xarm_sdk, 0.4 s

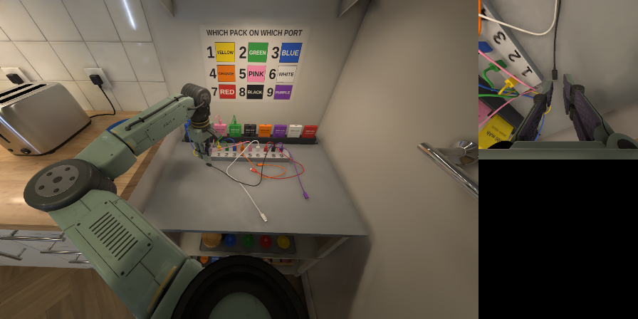R 730 148 75, 2 4 -100, -85 53 0, 18. Base. Head 1 45. Camera 238 1 529, 71 1 -70, 1 -100 0
arm.set_servo_cartesian([729.7, 148.1, 75.1, 179.8, 2.3, -121.9])
arm.set_gripper_position(128)
base.move(0.0, 0.0, 0.0)
head.move(0.6, 44.5)

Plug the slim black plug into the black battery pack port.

arm.set_servo_cartesian([738.9, 151.1, 69.2, 179.8, 2.3, -118.4])
base.move(0.1, -0.1, 0.0)
head.move(0.5, 44.5)
